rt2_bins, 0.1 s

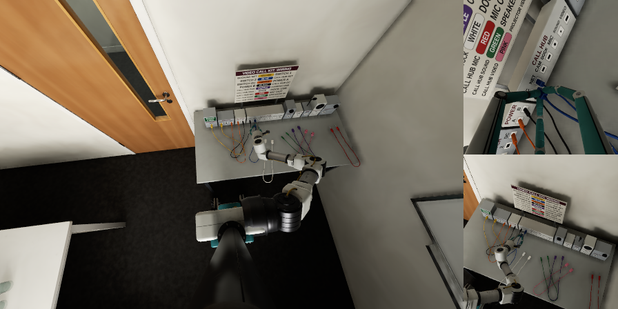R 687 -288 76, 84 -13 -53, -52 9 -85, 8, tips 0 -6 197, 13 4 199, -11 4 200. Base. Camera 32 -17 1203, 36 -4 -93, -13 -99 0

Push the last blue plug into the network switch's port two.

0 127 146 127 128 128 133 255 128 128 128 128 128 128 128 128 128 128 128 128
